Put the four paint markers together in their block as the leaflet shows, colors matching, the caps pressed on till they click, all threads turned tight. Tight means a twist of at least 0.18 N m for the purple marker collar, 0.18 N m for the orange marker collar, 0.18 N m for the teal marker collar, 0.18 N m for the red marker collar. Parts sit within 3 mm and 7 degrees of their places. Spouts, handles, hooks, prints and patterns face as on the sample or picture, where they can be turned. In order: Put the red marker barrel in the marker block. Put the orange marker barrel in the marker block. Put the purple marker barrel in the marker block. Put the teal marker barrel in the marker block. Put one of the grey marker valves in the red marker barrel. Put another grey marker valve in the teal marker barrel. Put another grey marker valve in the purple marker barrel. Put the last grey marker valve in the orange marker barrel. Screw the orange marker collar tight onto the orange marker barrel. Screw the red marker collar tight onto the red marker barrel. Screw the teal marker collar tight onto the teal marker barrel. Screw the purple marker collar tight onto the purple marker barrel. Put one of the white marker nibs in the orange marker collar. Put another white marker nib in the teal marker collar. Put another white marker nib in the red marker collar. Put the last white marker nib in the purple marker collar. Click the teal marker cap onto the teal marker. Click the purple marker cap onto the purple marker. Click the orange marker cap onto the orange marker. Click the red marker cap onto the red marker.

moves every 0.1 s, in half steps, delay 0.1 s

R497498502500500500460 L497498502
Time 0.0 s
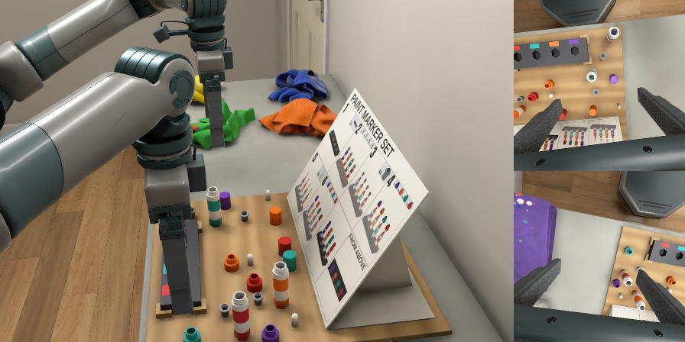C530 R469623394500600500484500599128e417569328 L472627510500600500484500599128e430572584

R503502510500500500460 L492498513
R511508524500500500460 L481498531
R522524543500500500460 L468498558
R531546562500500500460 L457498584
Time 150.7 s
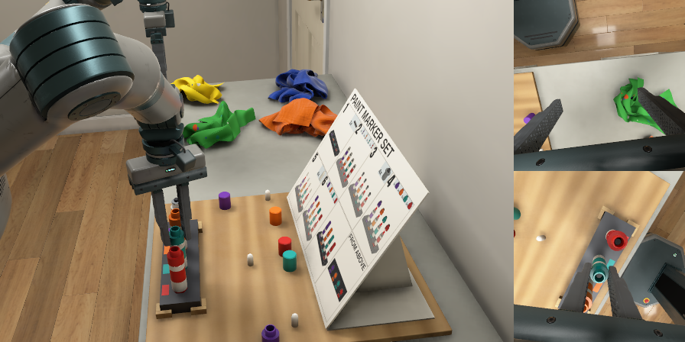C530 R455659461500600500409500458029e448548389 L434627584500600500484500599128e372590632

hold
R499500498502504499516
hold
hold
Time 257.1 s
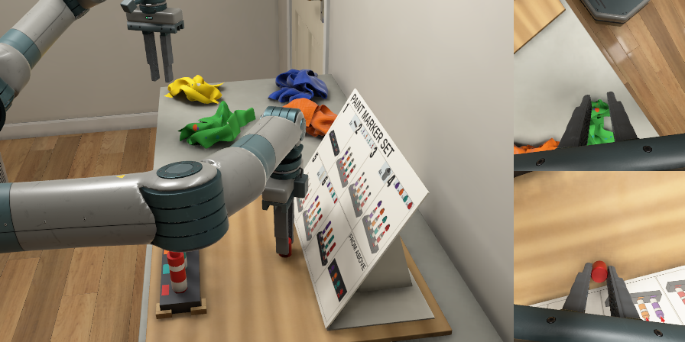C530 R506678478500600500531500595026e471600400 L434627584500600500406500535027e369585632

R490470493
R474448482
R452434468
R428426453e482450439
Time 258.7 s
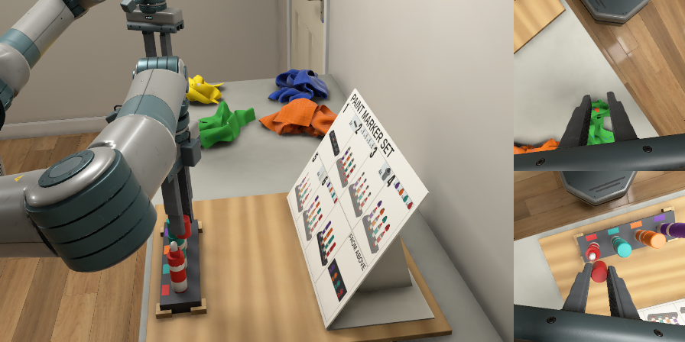C530 R458643448501600500531499595026e454576363 L434627584500600500406500535027e369585632

R482510489
hold
hold
hold
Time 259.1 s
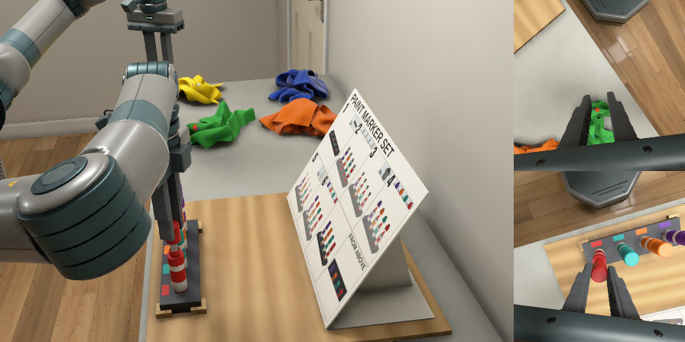C530 R456645447500600500531500595026e453576362 L434627584500600500406500535027e369585632

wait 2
R499512498
R499524498
R498530497
R498528497
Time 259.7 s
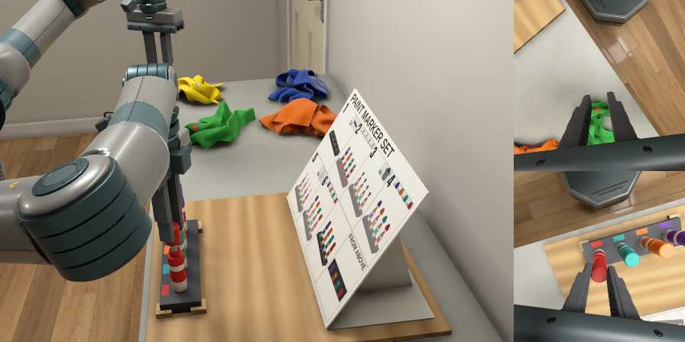C530 R456646447500600500531500595026e454577362 L434627584500600500406500535027e369585632

R499520498
R499514498
hold
hold
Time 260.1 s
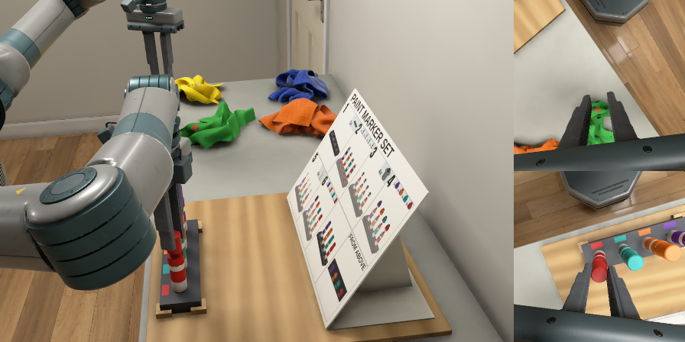C530 R456650447500600500531500595026e454580362 L434627584500600500406500535027e369585632

hold
hold
R499510498
R499520498
R499526498
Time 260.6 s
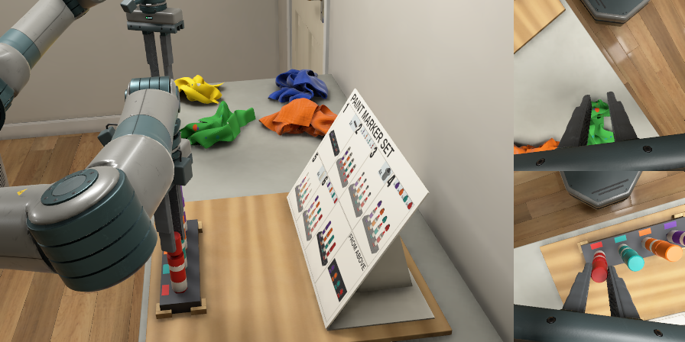C530 R456651447500600500531500595026e455580362 L434627584500600500406500535027e369585632

R499524498
R498522497
hold
R498510497
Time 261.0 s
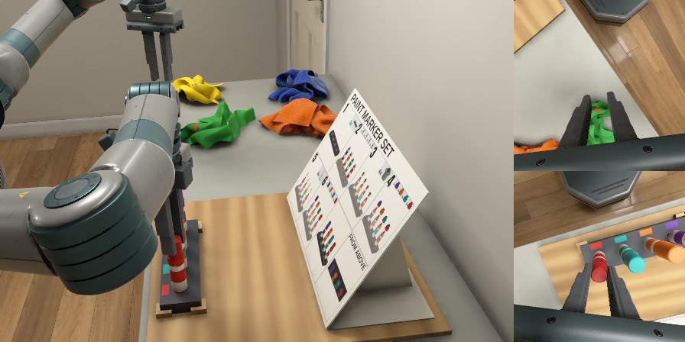C530 R456653447501600500531500595026e455581362 L434627584500600500406500535027e369585632

R498498497
R498490497
R498482497
Re496486501
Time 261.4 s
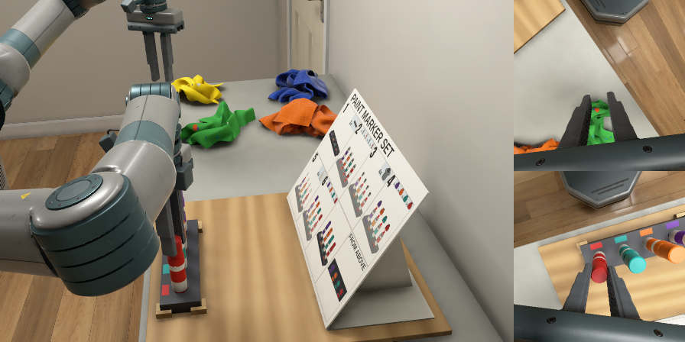C530 R456653447500600500531500595026e455582362 L435628584500600500406500535027e369586632

R496486498
hold
hold
hold
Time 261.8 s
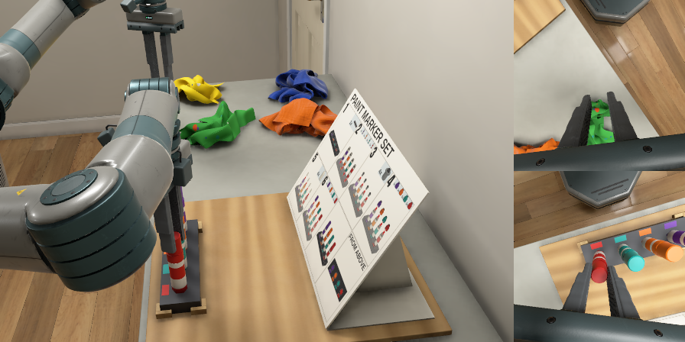C530 R456651447500600500531500595026e454580362 L434627584500600500406500535027e369586632

R499506498
R499514498500500500516
R499514498
hold
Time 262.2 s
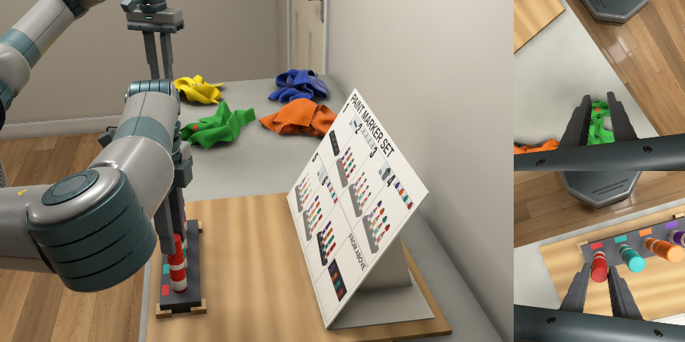C530 R456652447500600500531500595042e455580362 L434627584500600500406500535027e369586632

hold
R496496498
R496480498
R496460495
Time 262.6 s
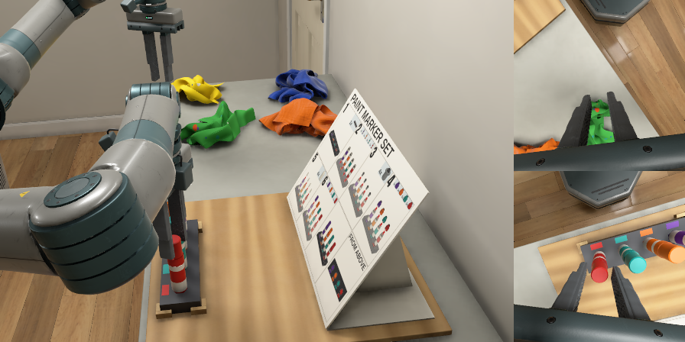C530 R456652447500600500530500595042e455581362 L434627584500600500406500535027e369586632

R494438485
R490422470500500500518
R481418447e457466452
R474420425e443472433
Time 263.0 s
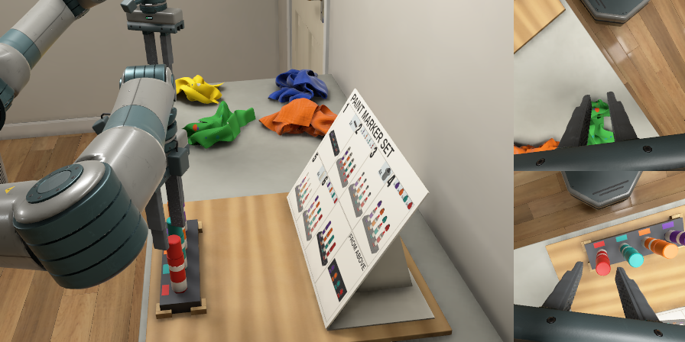C530 R455644444500600500531500595060e453578360 L434627584500600500406500535027e369586632

R467432405e433486415
R463442396e428500409
R464456397e430510412
R468468407e436516423
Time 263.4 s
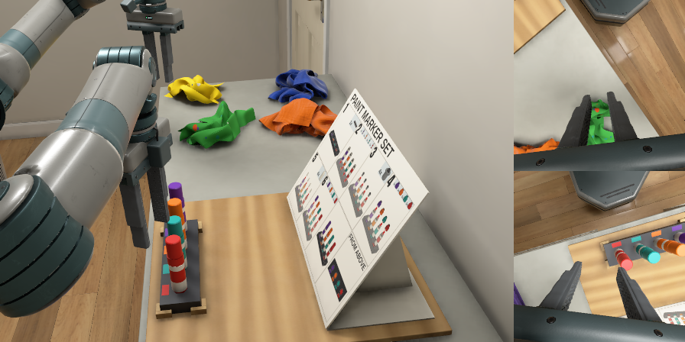C530 R451633431501600501530499595060e443574348 L434627584500600500406500535027e369586632

R475486426e451518440
R481498447
R486504468
hold
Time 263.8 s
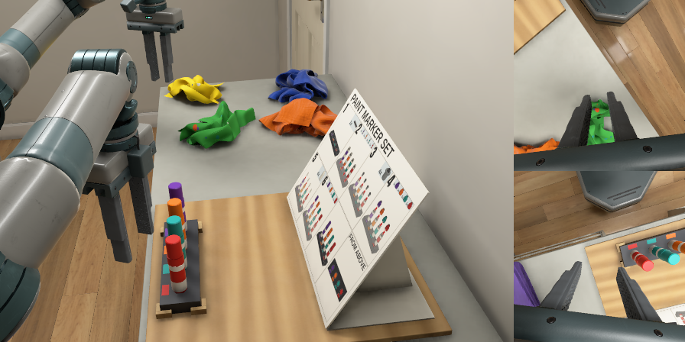C530 R447631419500600501530499595060e434577337 L434627584500600500406500535027e369585632

hold
hold
hold
hold
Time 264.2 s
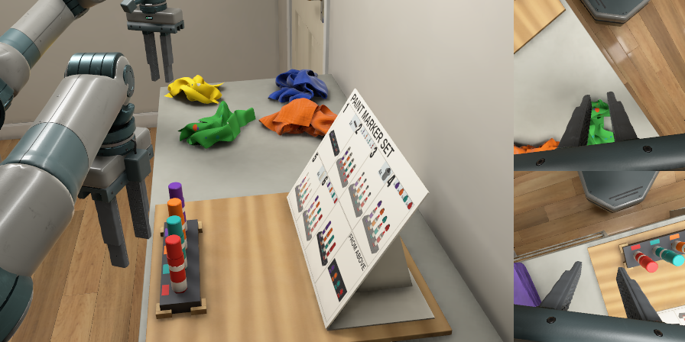C530 R447631418500600500530500595060e432578335 L434627584500600500406500535027e369585632

hold
hold
hold
hold
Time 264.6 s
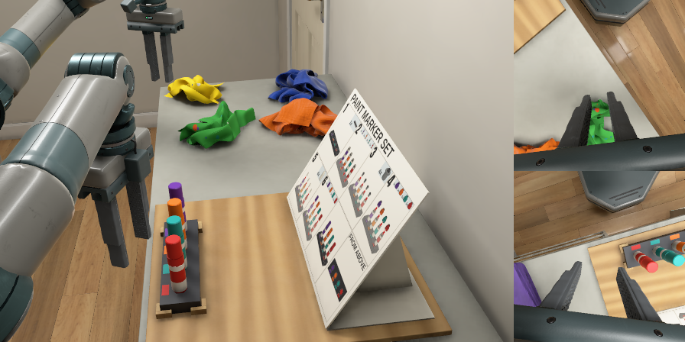C530 R447631418500600500531500595060e432578336 L434627584500600500406500535027e369585632

hold
hold
hold
hold
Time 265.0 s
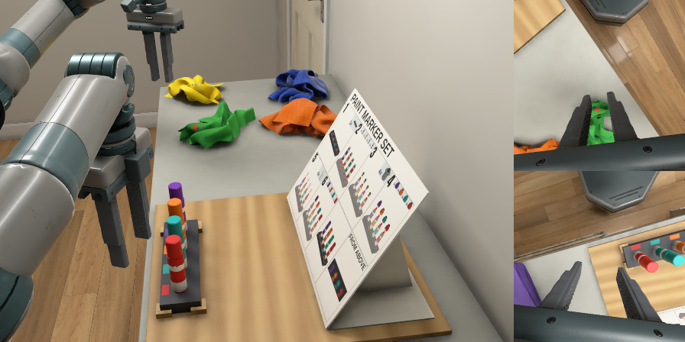C530 R447631418500600500531500595060e432578336 L434627584500600500406500535027e369585632

done
